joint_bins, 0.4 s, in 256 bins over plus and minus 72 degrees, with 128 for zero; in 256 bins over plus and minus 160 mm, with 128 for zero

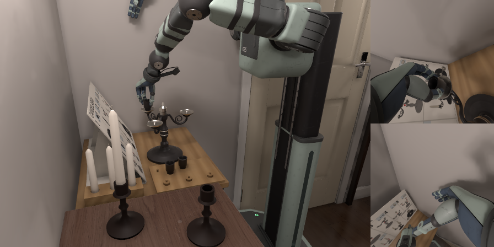R joints 170 -1 14 95 38 -50 67, 517 -205 539, 32 33 -89, 20 -94 -28, 81, tips 13 -10 103, 18 89 104, 3 90 105, -11 90 102. L joints 108 -1 55 90 27 6 -49, 487 -117 201, -1 1 -100, -60 80 1, 25, tips 14 -21 104, 20 -59 105, 5 -59 105, -8 -34 52. Torso joints 805. Base. Camera 515 883 515, -16 -91 -38, -98 18 -1

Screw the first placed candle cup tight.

128 128 128 128 128 128 128 255 128 128 128 128 128 128 128 128 128 128 128 128 122 118 111 88 96 51 63 32 128 128 128 128 128 128 128 128 128 128 128 126 128 128 128 128
